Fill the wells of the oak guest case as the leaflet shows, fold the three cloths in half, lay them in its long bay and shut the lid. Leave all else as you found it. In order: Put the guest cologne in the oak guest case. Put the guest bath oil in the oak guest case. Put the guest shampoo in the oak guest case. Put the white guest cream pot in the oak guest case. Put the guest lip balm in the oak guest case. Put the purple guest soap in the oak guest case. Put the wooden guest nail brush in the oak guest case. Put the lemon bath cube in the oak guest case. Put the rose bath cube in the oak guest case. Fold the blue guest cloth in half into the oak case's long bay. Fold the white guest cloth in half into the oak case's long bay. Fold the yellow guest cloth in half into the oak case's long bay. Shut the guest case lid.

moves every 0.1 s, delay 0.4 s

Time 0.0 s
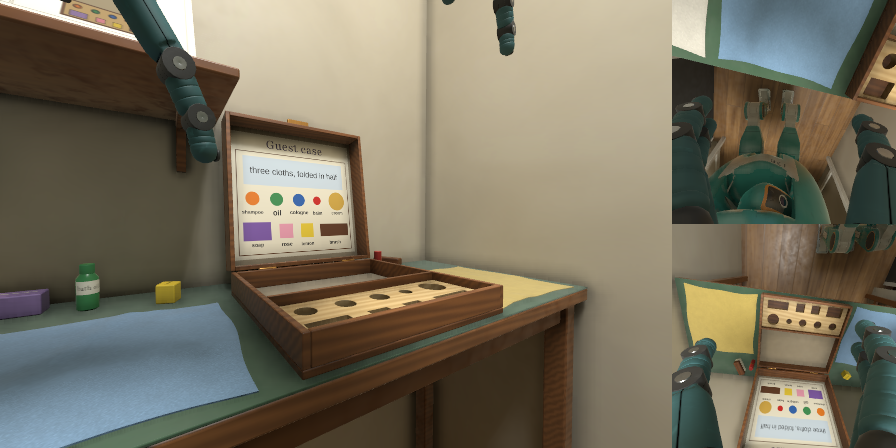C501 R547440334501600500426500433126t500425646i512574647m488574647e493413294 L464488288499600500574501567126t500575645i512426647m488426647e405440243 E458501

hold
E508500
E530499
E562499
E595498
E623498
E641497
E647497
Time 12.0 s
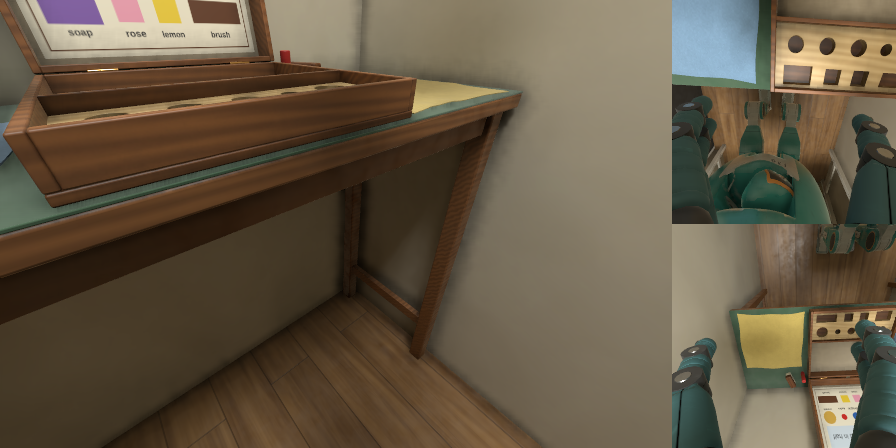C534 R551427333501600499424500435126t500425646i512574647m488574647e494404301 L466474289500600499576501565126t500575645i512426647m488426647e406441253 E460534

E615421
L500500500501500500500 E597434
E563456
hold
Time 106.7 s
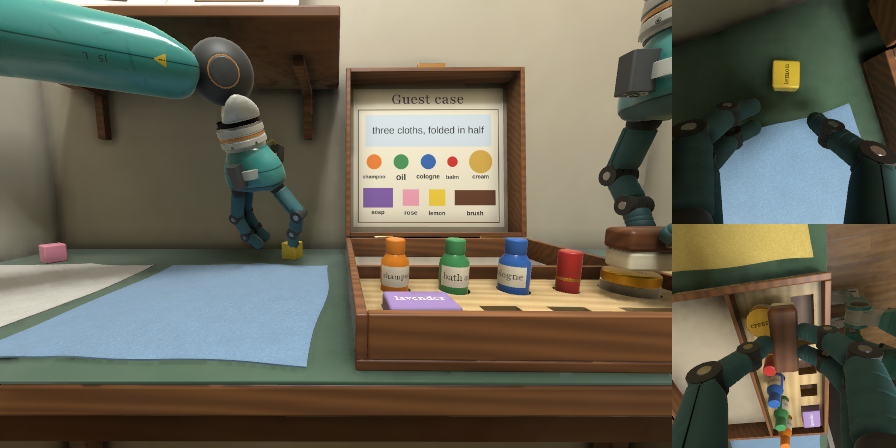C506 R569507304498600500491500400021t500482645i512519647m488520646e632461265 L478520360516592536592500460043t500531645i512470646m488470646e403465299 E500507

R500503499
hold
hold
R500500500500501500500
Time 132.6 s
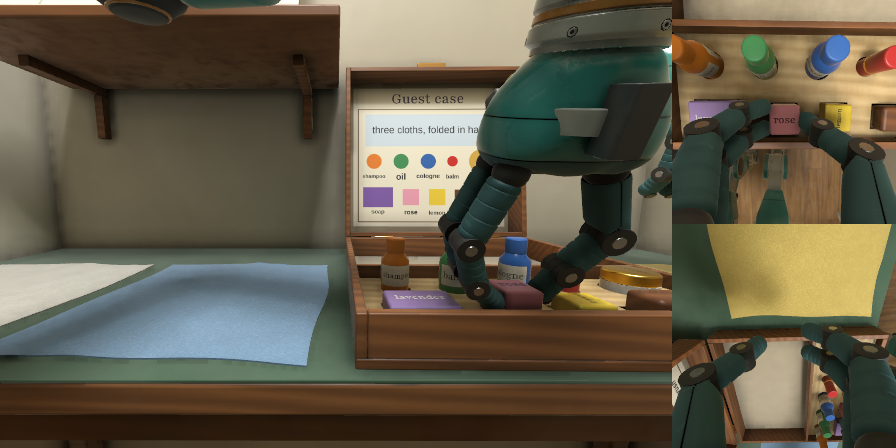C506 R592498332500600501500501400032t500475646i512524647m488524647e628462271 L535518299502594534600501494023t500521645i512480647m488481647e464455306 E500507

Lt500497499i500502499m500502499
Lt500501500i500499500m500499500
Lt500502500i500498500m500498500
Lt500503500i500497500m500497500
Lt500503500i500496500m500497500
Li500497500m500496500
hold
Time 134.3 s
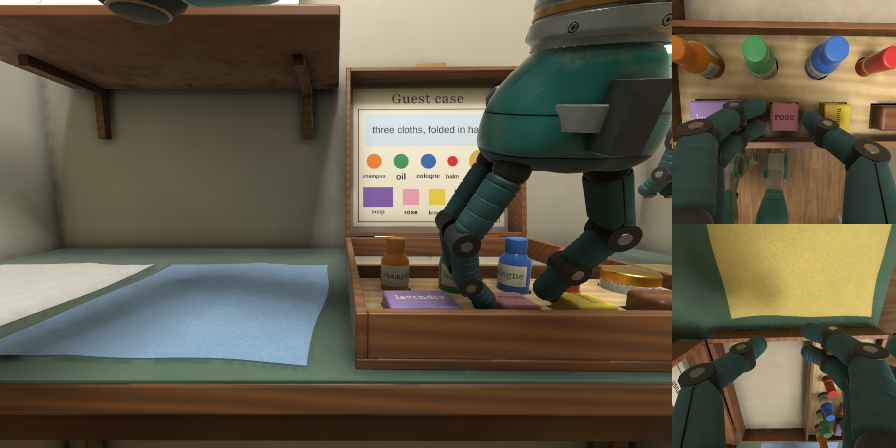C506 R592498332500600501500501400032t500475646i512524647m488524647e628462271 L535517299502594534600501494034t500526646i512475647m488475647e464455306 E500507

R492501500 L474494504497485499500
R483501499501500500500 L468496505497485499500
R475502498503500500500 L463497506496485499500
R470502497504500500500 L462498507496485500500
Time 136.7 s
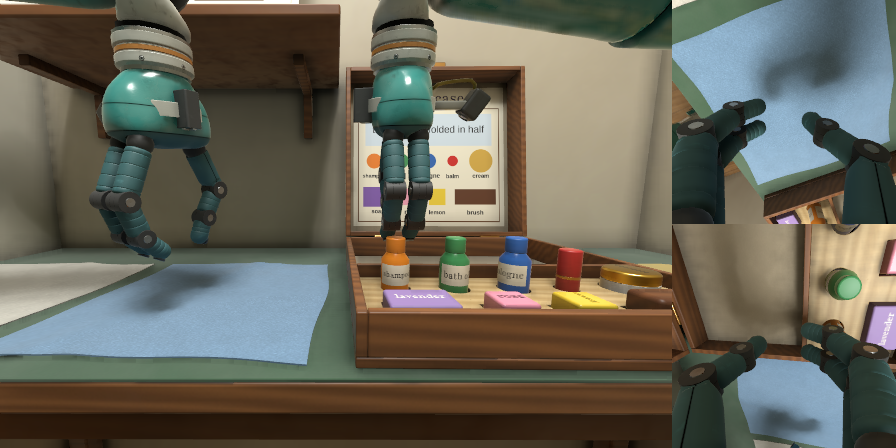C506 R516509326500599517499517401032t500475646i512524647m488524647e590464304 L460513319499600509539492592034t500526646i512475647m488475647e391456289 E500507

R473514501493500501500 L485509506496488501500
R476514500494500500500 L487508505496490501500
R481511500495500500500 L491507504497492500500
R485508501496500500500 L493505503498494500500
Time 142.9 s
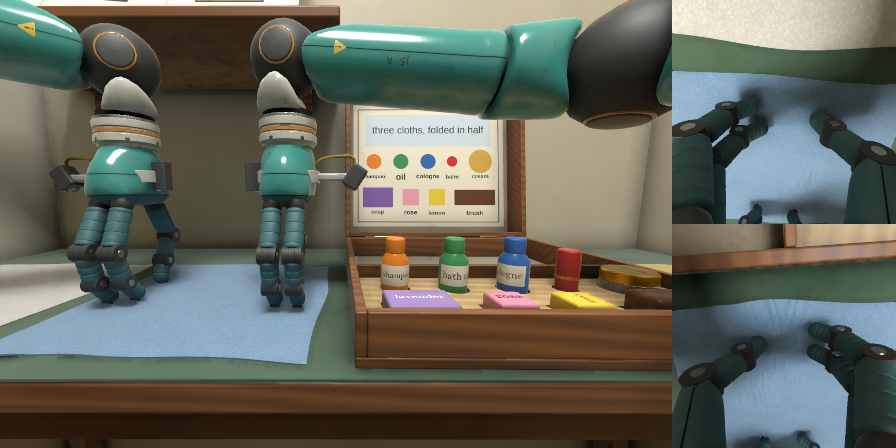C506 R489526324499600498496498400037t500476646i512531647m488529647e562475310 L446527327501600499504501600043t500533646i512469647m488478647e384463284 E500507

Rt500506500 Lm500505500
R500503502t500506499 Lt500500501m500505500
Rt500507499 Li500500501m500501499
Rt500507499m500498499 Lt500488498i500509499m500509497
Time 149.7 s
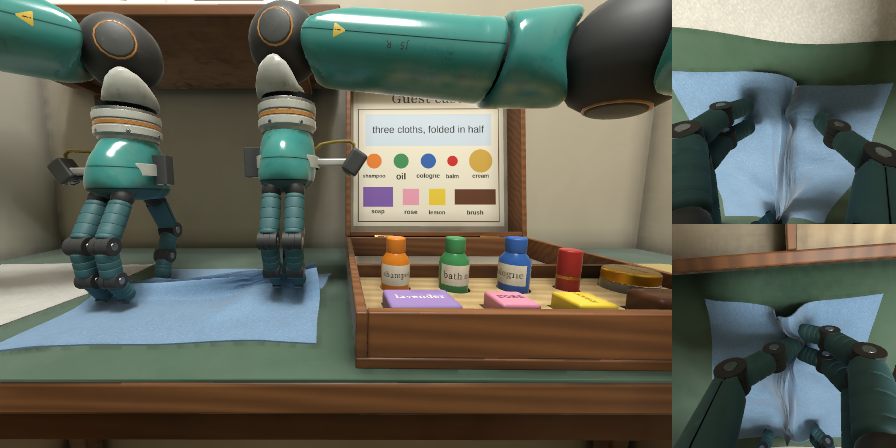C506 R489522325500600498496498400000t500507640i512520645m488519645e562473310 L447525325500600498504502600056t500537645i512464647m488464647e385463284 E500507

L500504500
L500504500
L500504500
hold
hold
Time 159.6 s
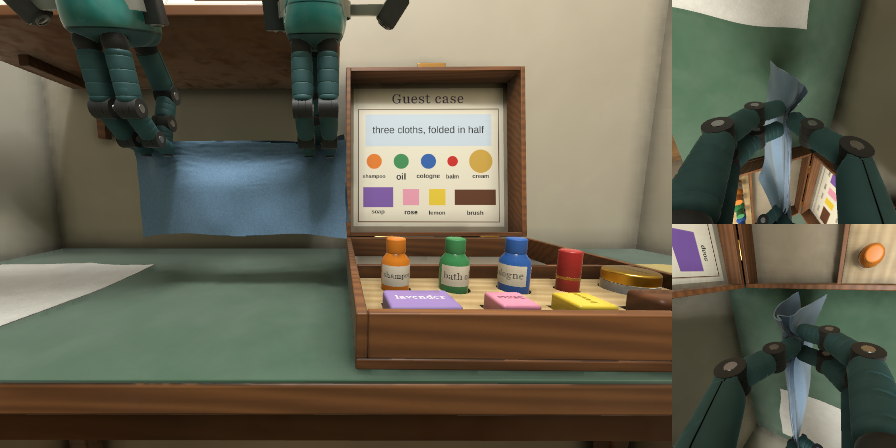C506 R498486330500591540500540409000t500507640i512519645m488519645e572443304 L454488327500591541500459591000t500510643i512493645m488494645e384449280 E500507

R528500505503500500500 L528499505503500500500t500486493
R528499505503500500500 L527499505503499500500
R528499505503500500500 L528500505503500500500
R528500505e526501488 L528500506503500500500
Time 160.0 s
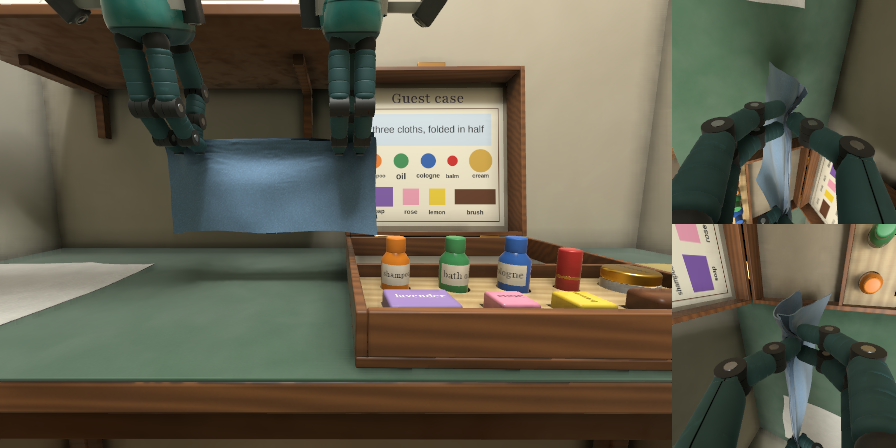C506 R509485331500590544500544410000t500507640i512519645m488519645e584444302 L465487328500590544501456590000t500510643i512493645m488494645e394448289 E500507

R528501506502501499500e526500487 L527500507503500499500
R527501507503501499500 L527500508503500499500
R527501508503500500500 L527501508503500500500
R527500509503500500500 L527501509503500500500
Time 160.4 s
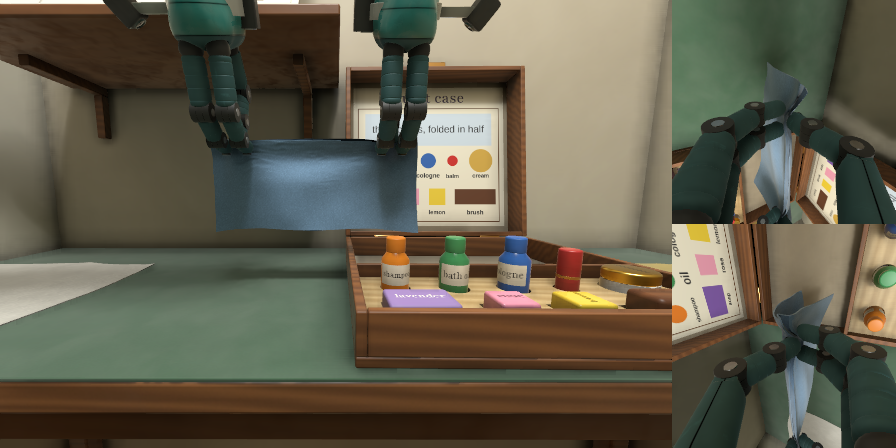C506 R521485333500588548500548412000t500507640i512519645m488519645e596445297 L477487330500588548500452588000t500510643i512493645m488494645e405447297 E500507

R527501510503500500500 L527501510503500500500e524496508
R526502510503500500500 L526502511503500500500
R526501511503500500500 L525502511503500500500
R526502512503500500500 L525502512503500500500
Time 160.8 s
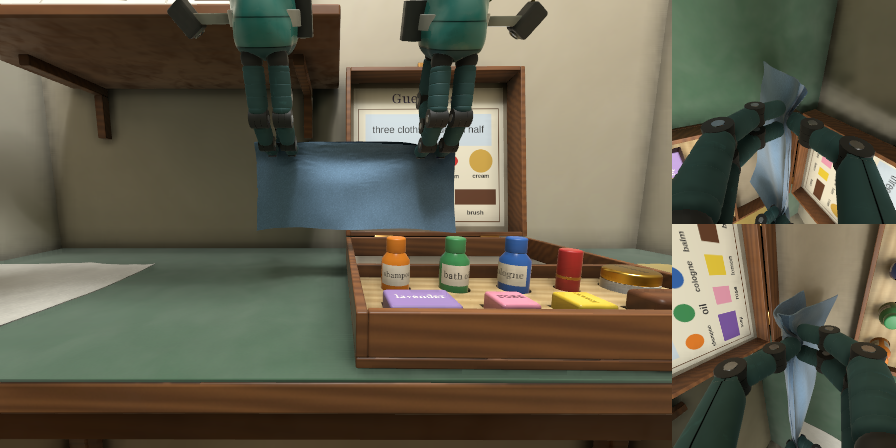C506 R531485336500586551499551414000t500507640i512519645m488519645e603446293 L488487333500586551500449586000t500510643i512493645m488494645e414447301 E500507

R525502513503500500500 L525502513503500500500
R525502513503500500500 L525503513503500500500
R524503514503500500500 L524503514503500499500
R523503515503500500500 L523504515503500499500
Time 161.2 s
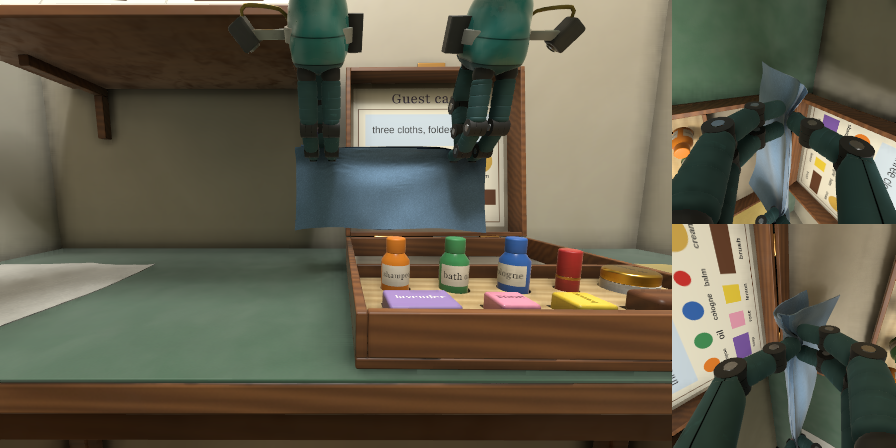C506 R544486341500583555499555417000t500507640i512519645m488519645e615449285 L501488338500583555500445583000t500511643i512493645m488494645e428447305 E500507

R522505516502500500500 L521505517
R521506517502500500500 L520507518502500500500
R518509518502500500500e506502493 L518509518502500500500
R515511518502500500500 L514511518502501500500
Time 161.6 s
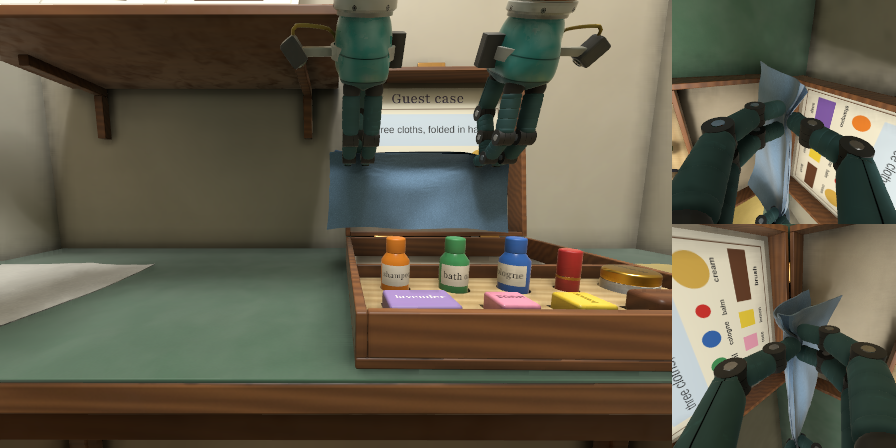C506 R554487346500581558499558419000t500507640i512519645m488519645e620451280 L510489344500581558500442581000t500511643i512493645m488494645e436448307 E500507

R509512515 L509512515502500500500
R506513512502500500500 L506513512502500500500
R503512510 L503512510
R502510507 L502510507501500499500
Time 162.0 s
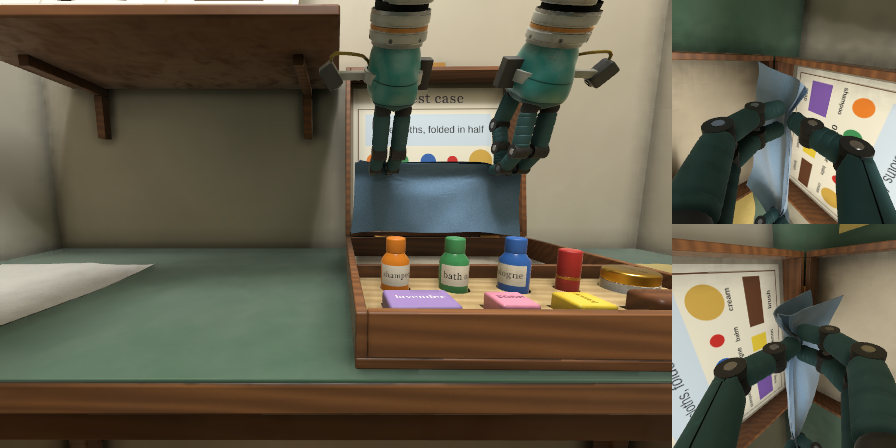C506 R563490354500579561499561421000t500507640i512519645m488519645e623452276 L519492351500580561500439580000t500511643i512493645m488494645e445450308 E500507

R500506504 L500506504501500499500
hold
R500500500
hold
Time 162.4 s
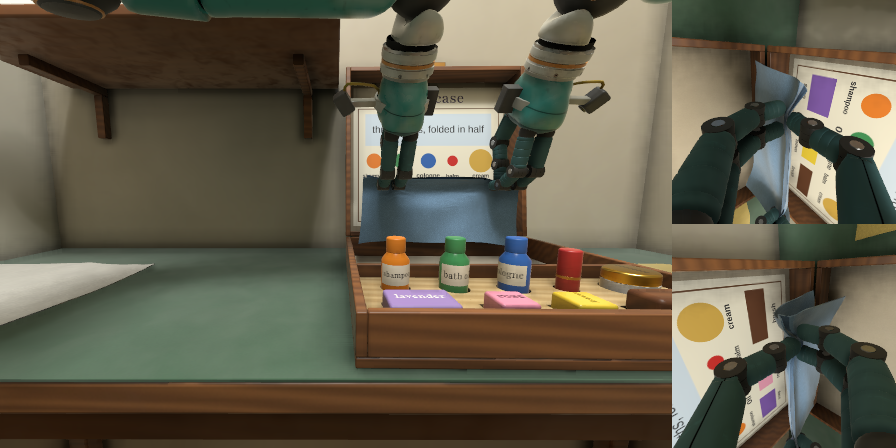C506 R566495360500578563499563422000t500507640i512519645m488519645e624455276 L522497357500578562500438578000t500511643i512494645m488494645e448453308 E500507

hold
hold
R501500497 L502500497
R503501494 L503501494
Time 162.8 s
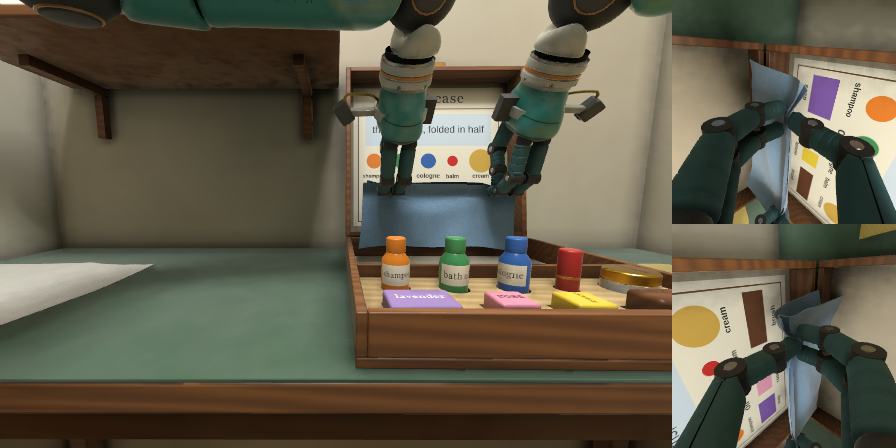C506 R566496361500578563499563422000t500507640i512519645m488519645e623456277 L522499358500578563500437578000t500511643i512494645m488494645e448455308 E500507

R504504493 L504503493
R503507493 L503506493499500501500
R502511495498500499500 L503511494498500501500
R502513497497500499500 L502514496497500500500
R501514496496500500500 L501514496496500500500
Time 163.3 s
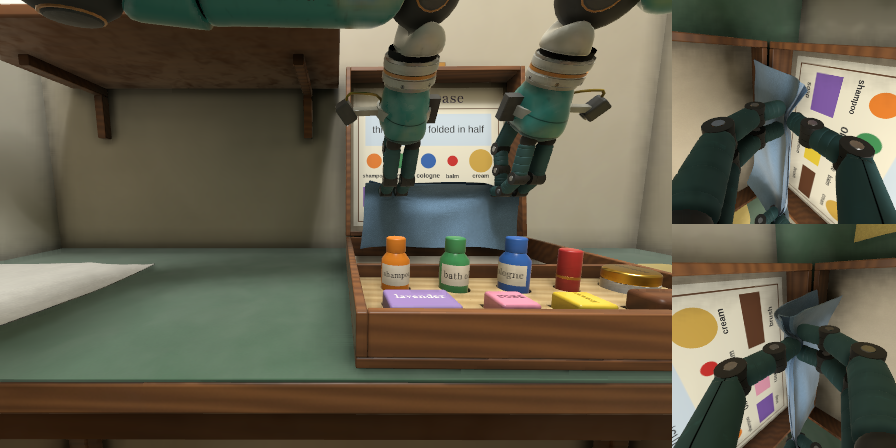C506 R567497359500578563499563422000t500507640i512519645m488519645e625456275 L523499356500578563500437578000t500511643i512494645m488494645e449455308 E500507

R500514495495500500500 L500513495495500500500
R500512493494500500500 L500512492494500500500
R500511492493500500500 L500511491494500500500
R501511490493500500500 L500510490493500500500
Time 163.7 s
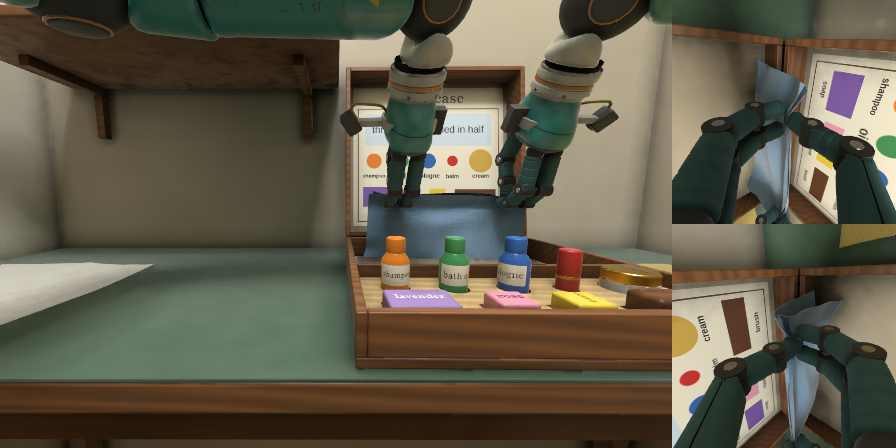C506 R568502357501580560500560420000t500507640i512519645m488519645e625456275 L524504354500580560500440580000t500511643i512494645m488494645e450457309 E500507

R500511490493500500500 L500510490493500500500
R500510491493500500500 L500509491493500500500
R500509492493500500500 L500508492493500500500
R500508493493500500500 L500507493493500500500
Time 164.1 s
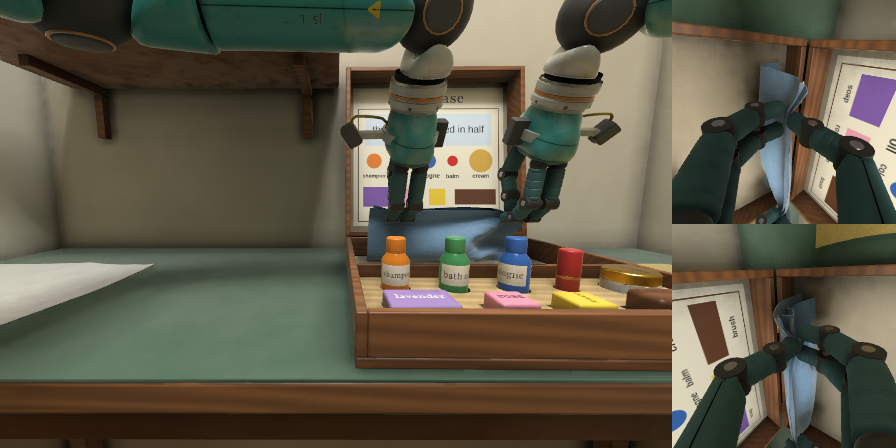C506 R568507353501585553500553415000t500507640i512519645m488519645e625457275 L524509351500585553500447585000t500511643i512493645m488494645e450459309 E500507

R500507494493500500500 L500506493493500500500
R500507494493500500500 L500506493493500500500
R500506494493500500500 L500506493493500500500
R500506494493500500500e497497503 L500506494493500500500
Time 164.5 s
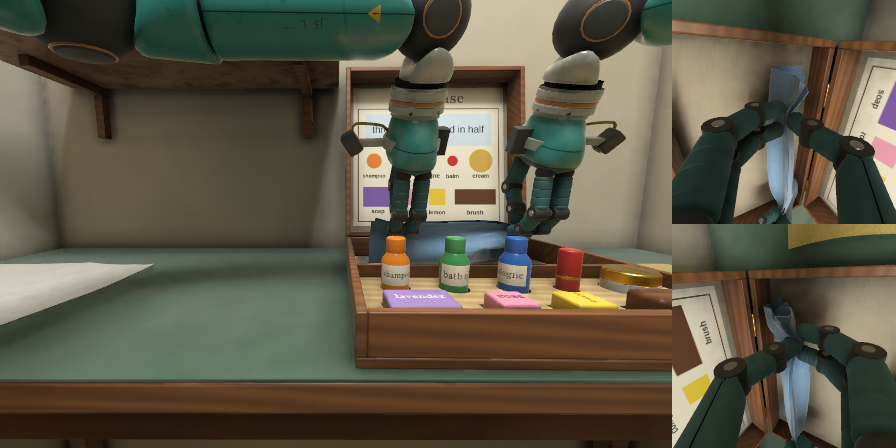C506 R568511349500590544500544410000t500507640i512519645m488519645e625458276 L524513346500590544500456590000t500510643i512493645m488494645e450461309 E500507

R500506494493500500500 L500505494493500500500e502501500
R500506494493500500500 L500505494493500500500m500512494e502501500
R500506494493500500500 L501505493493501499500e500501500
R501507493493500500500 L500506493492501499500e502504501
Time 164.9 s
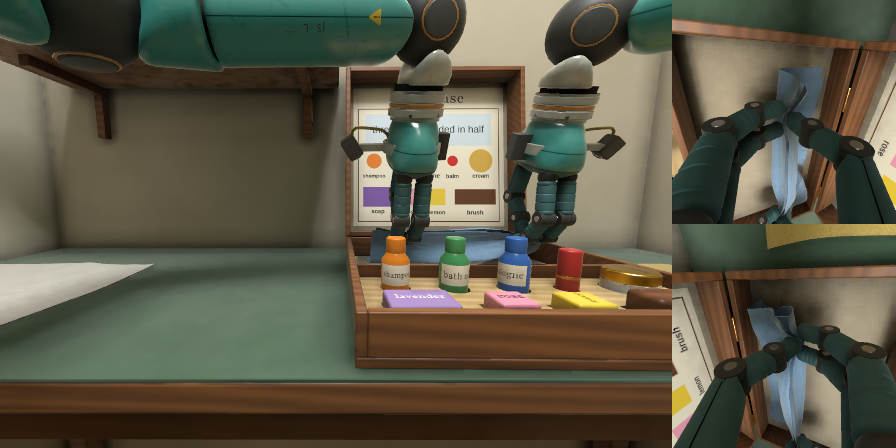C506 R568515346500594533500533406000t500507640i512519645m488519645e623458278 L524516343500594533500467594000t500510643i512493646m488494645e451464309 E500507

R500506493493500500500 L499504494493500500500
R500506494493500500500 L500505493494500500500
R500504494494500500500 L500504493494500500500
R500505494494500500500 L500504494494500500500
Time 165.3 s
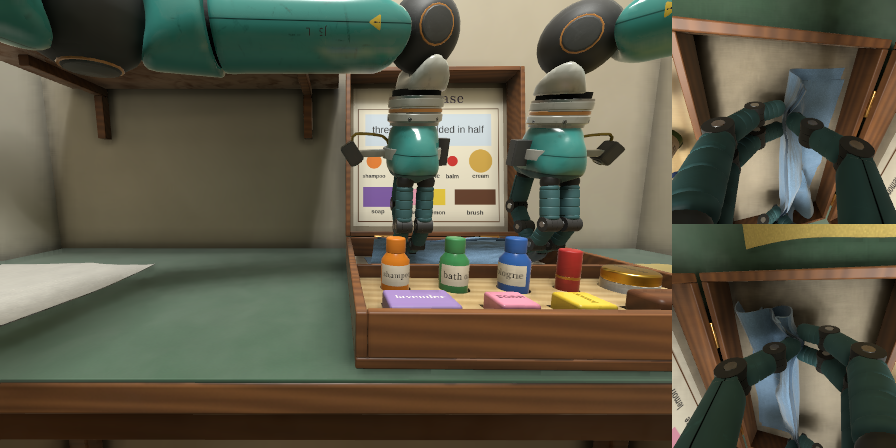C506 R568517343500597524500524403000t500507640i512519645m488519645e623458279 L524518340500597524501476597000t500510643i512493646m488494645e451464309 E500507

R501504495495500500500 L500503495495500500500
R500503496496500500500 L500503496496500500500i500512494
R500502497497500499500 L500502497497500500500
hold
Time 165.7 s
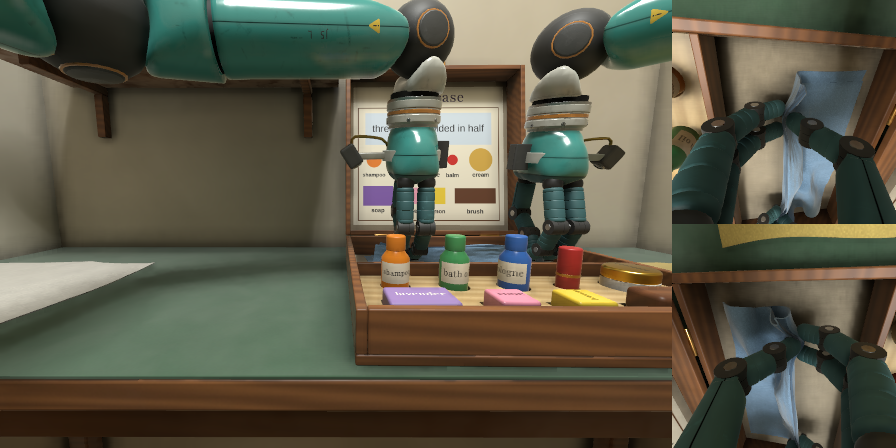C506 R568519340500599515500515401000t500507640i512519645m488519645e622459280 L524520337500599514501486599000t500510643i512493646m488494645e452465310 E500507

hold
hold
hold
R500501499 L500501499499500500500
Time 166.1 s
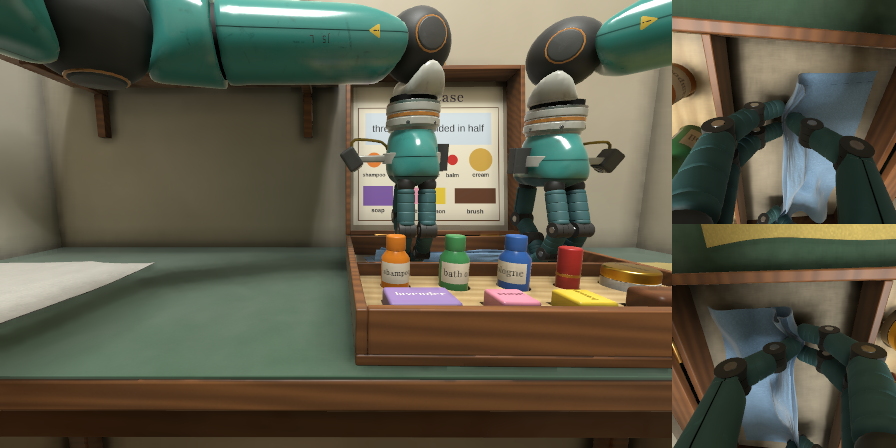C506 R568520339501600509500509400000t500507640i512519645m488519645e621460281 L524521335500600509501491600000t500510643i512493646m488494645e452467310 E500507

R500503498499500501500 L500503497
R500504496498500501500 L500504496498499500500
R500504496497501500500 L500503496498499501500
R500503496 L500503496498500501500
R500502498499500500500 L499502497498500500500
R500501499
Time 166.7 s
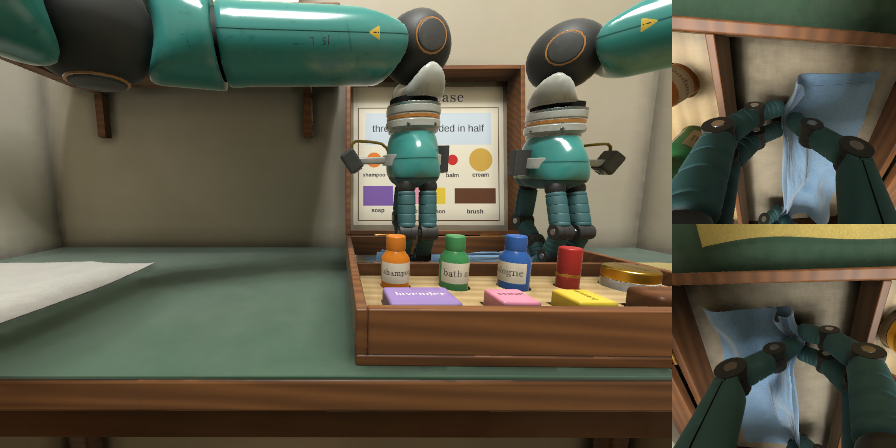C506 R568521338500600508500508400000t500507640i512519645m488519645e621460281 L524522334500600507500493600000t500510643i512493646m488494645e452467310 E500507

hold
hold
hold
Rt500517489 L500500501
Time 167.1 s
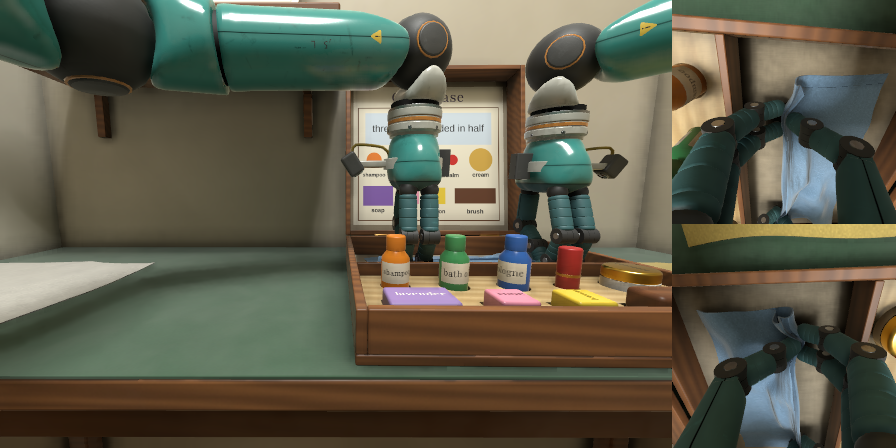C506 R568522337500600505499505400000t500507640i512519645m488519645e621460281 L524523333500600505500495600000t500510643i512493646m488494645e452468310 E500507

Rt500509494i500486496m500486496 L500500502t500491496i500507496m500507496
R500499499t500490502i500494499m500494499 L500500503t500501500i500496499m500496499
Rt500475505i500500501m500500501 L500499503t500510502i500488501m500488501
Rt500472505i500502501m500502501 L500499503t500512502i500487501m500487501
R500500499t500478504m500504502 Lm500489502
Rt500491501i500502501 L500499502t500504501i500496501m500495501
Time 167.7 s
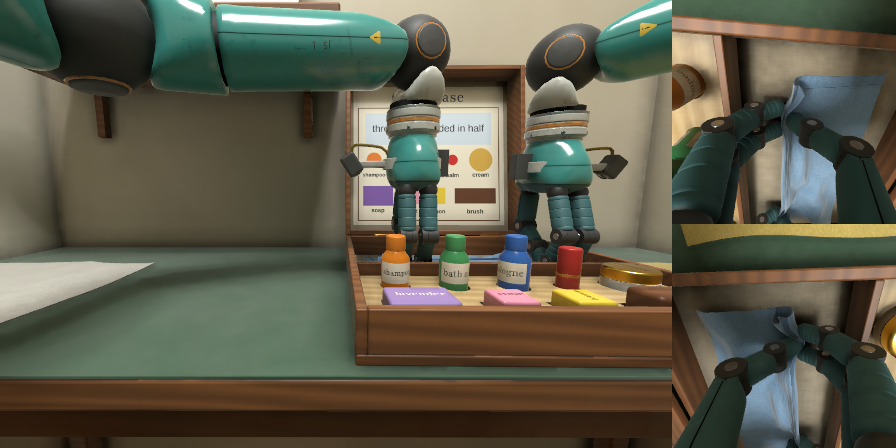C506 R568522337500600505499505400000t500506640i512519645m488519645e621460281 L524523333500600505500495600000t500510643i512493646m488493645e452468310 E500507

R500498500t500498500 L500498501i500499500
R500492500t500501500 L500492500
R500486499 L500486499
R500483499 L500483500
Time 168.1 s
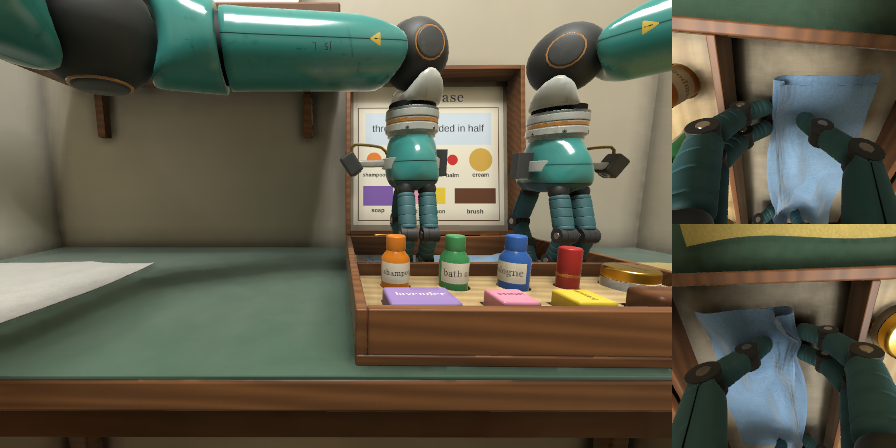C506 R568522336500600505499505400024t500479646i512519646m488519646e621460281 L524522334500600505500495600023t500521645i512480646m488481646e453468310 E500507

R500483499 L501483500
R500483499 L500484500
R500484499 L500484500
R500484498 L500483500
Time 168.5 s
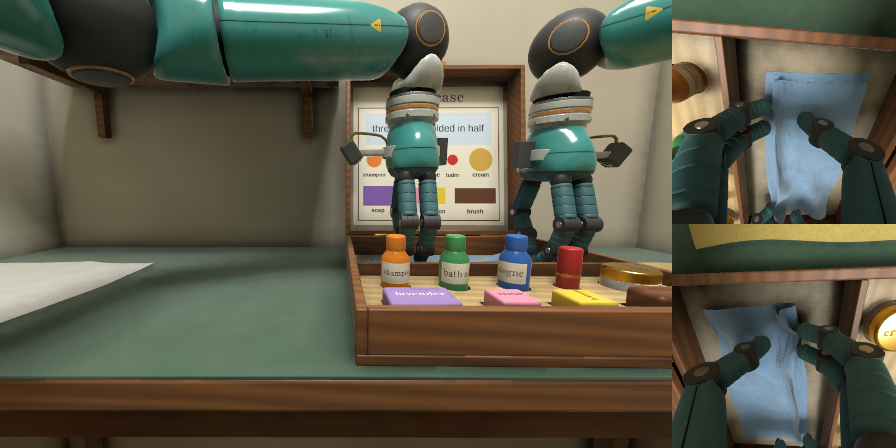C506 R568518336500600506499506400024t500479646i512520647m488520647e621459281 L524518335500600505500495600024t500521645i512480646m488480647e453466309 E500507

R500484499 L501480501
R501501500 L501500500500500500500
hold
hold
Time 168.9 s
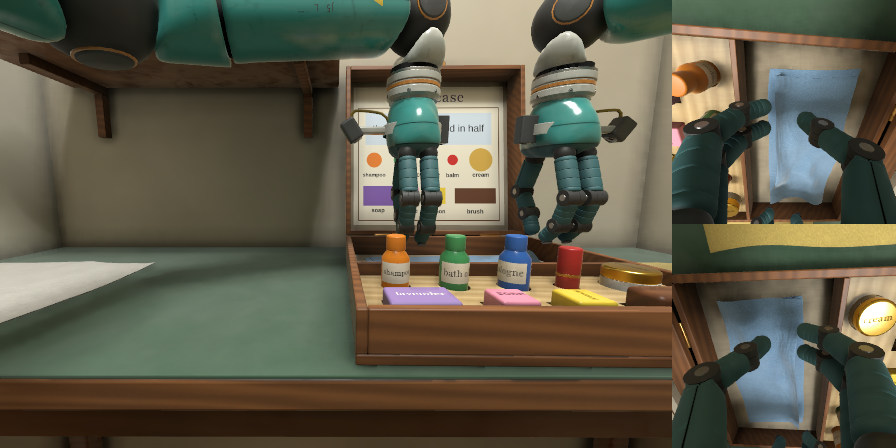C506 R568511335500600505499505400024t500479646i512520647m488520647e621457280 L524513334499600504500496600024t500521645i512480646m488480647e454463309 E500507

hold
L499501501
Rt500499500i500501500m500501500 Lt500502500i500498500m500498500
Rt500493500i500507500m500507500 L499497499502500500500t500507500i500493500m500493500
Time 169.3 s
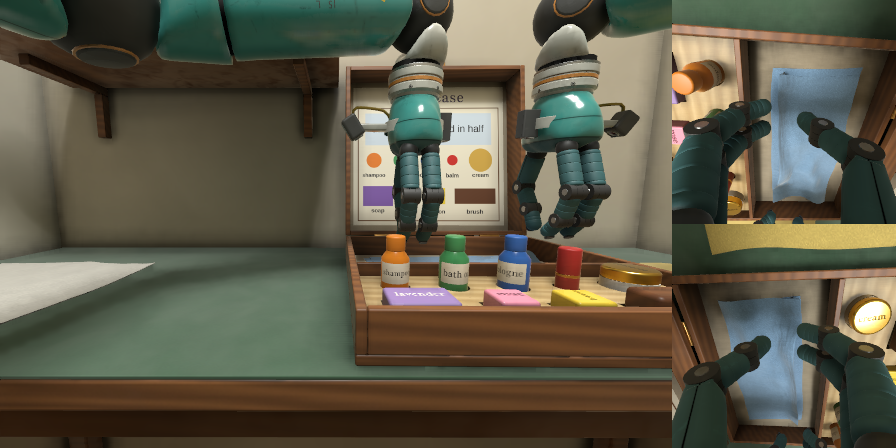C506 R568510335500600505499505400024t500479646i512520647m488520647e621456280 L524512333499600503501497600024t500521645i512480646m488480647e454462309 E500507

L500493498505500500500
R499495499502500500500 L500489496508500499500
R499487497505500500500 L500487495510500499500
R496484496508500500500 L497487496512500499500
R491486497510501500500 L493489497513501499500
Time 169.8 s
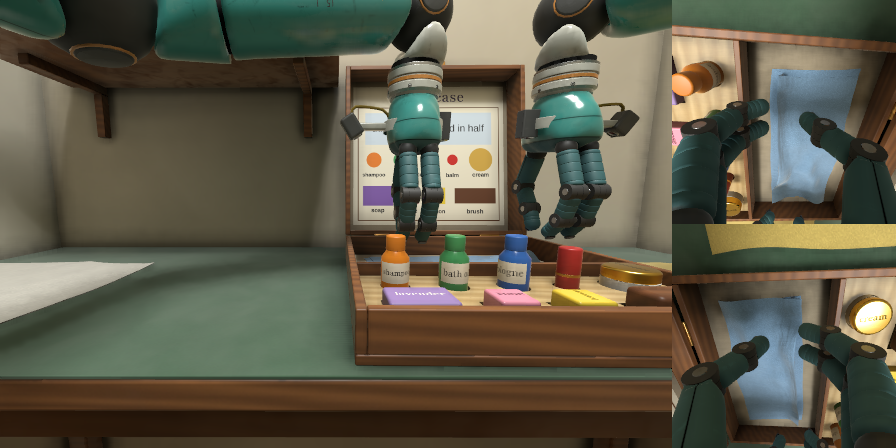C506 R568510335500600505499505400030t500476646i512523647m488523647e621456280 L524512333499600506500494600031t500525645i512477646m488477647e453462309 E500507

R480491498509502500500 L482491499511502500500
R469496498507503500500 L470494500508502500500
R462499499505503500500 L463497501505502500500
R460499500504503499500 L462499502504502500500
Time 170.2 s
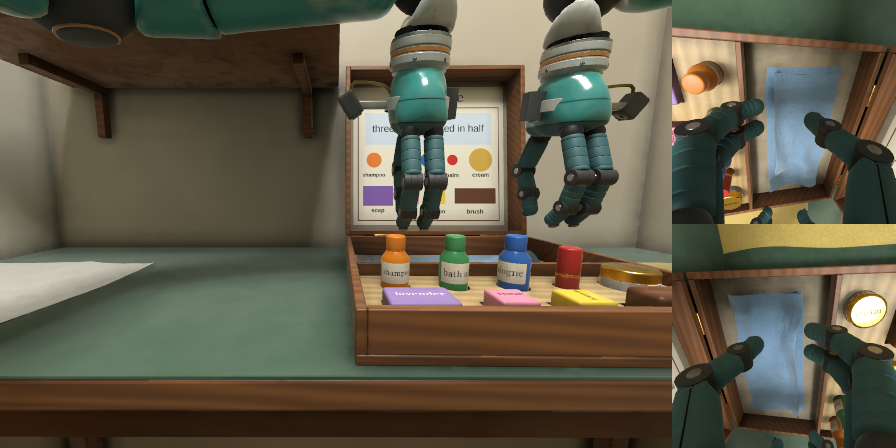C506 R566505334500599514499514401038t500472646i512527647m488527647e622455278 L523506332500598521501479598037t500528645i512473646m488473647e450458309 E500507

R460500500503504499500e473496525 L462500502503503500500
R461500500503506500500 L462500502501504500500
R462501501502506500500 L463500502500504500500
R464502501502506500500 L466500501500504501500
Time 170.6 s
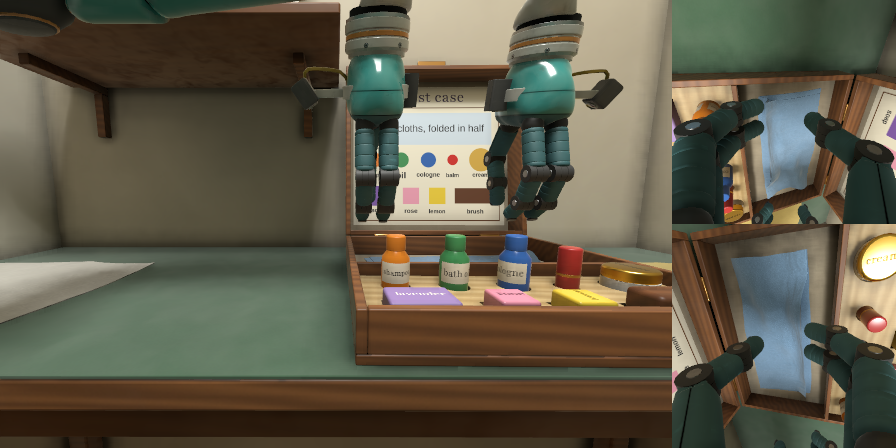C506 R553503334501597524495524403038t500472646i512527647m488527647e618454283 L510504332502595532504467594038t500528645i512473646m488473647e437456309 E500507

R468502501502505500500 L470501501500503501500
R473501502501505500500 L474501502500502500500
R477501502501504500500 L478501502499502500500
R481502502501503500500 L482501501499502500500
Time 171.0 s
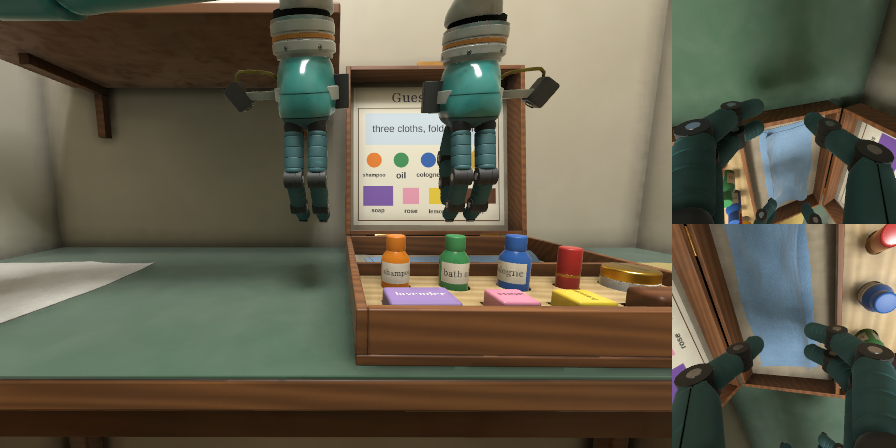C506 R536504334504596527487527405038t500472646i512527647m488527647e606453294 L494504333504594534509465593038t500528645i512473646m488473647e420457306 E500507

R489502501 L489501500
hold
R500500500
hold
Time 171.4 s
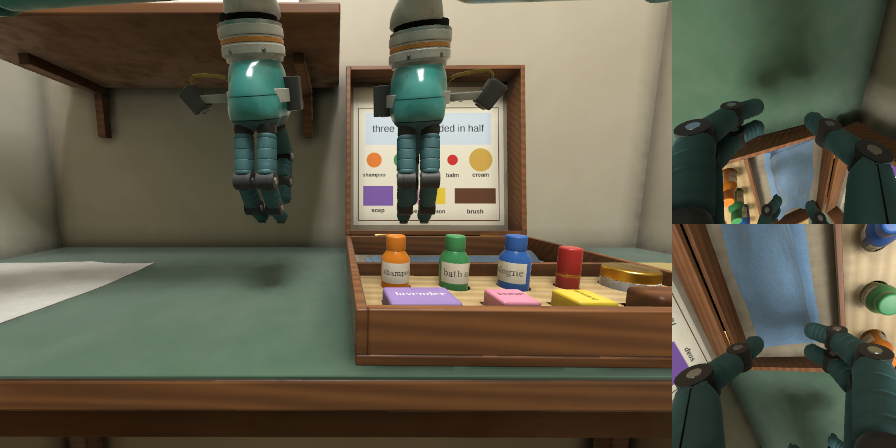C506 R524504335507596528480529406038t500472646i512527647m488527647e592454301 L482504334505594533513466593038t500528645i512473646m488473647e407458300 E500507

hold
B499501505
B497502517
B494503533
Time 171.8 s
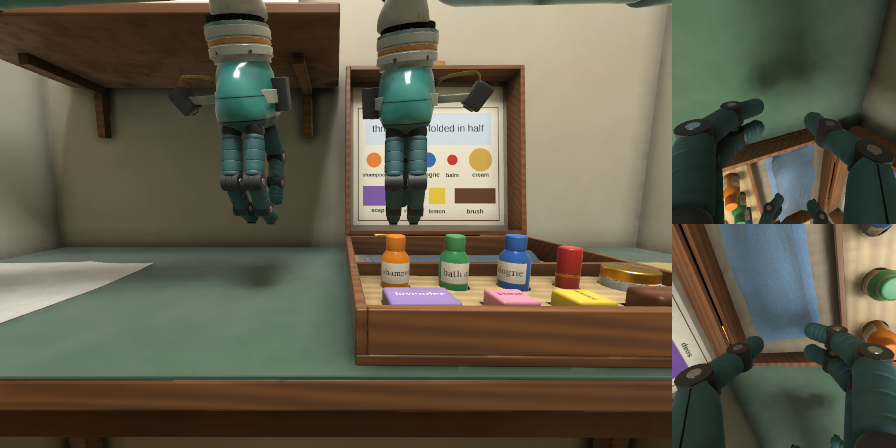C506 R523505335507596529480529406038t500472646i512527647m488527647e591454302 L481505334505594533513466593038t500528645i512473646m488473647e405458300 E500507

B492504547
B491505558
B489506565
B488506570
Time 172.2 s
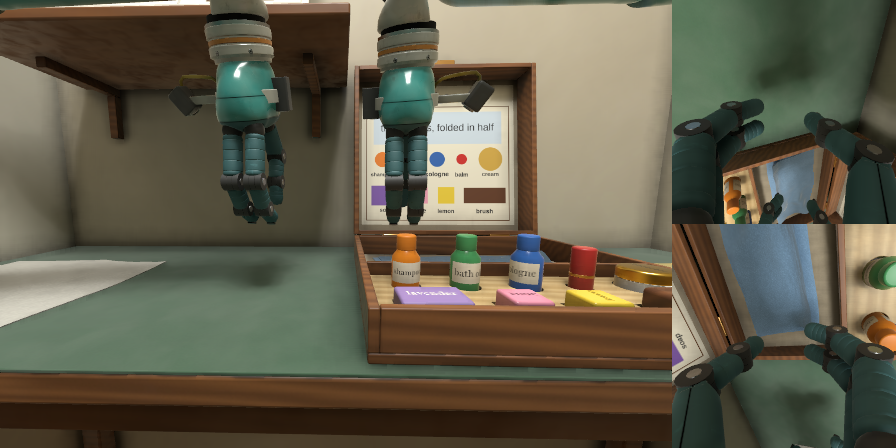C506 R523505335506596528480529406038t500472646i512527647m488527647e592454301 L481505334505594533513466593038t500528645i512473646m488473647e407458301 E500507

B488506571
B489506567
B490505560
B492504551
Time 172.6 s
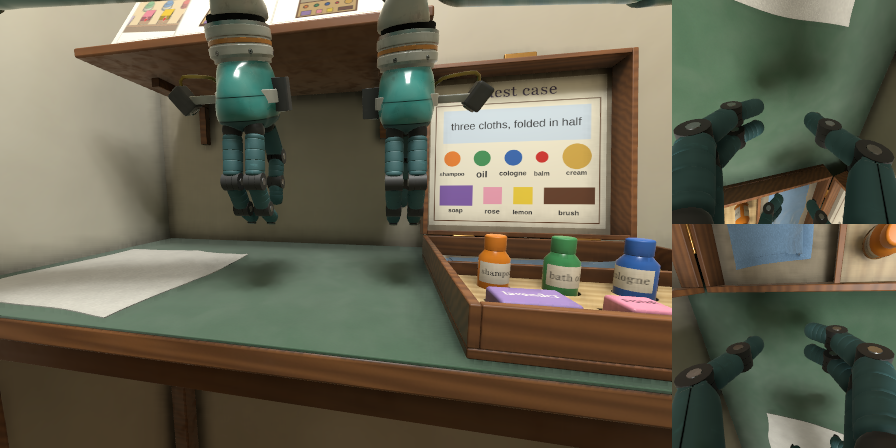C506 R523505335506596528480529406038t500472646i512527647m488527647e594454300 L481505334505594533513466593038t500528645i512473646m488473647e408458303 E500507

B494504538
B497502522
hold
hold
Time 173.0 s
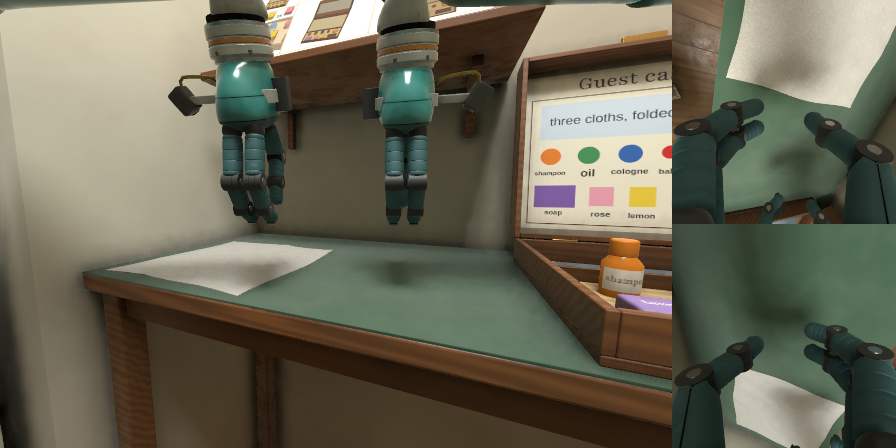C506 R523505335507596528480529406038t500472646i512527647m488527647e591454302 L481505334505594533513466593038t500528645i512473646m488473647e406458300 E500507

hold
hold
hold
hold
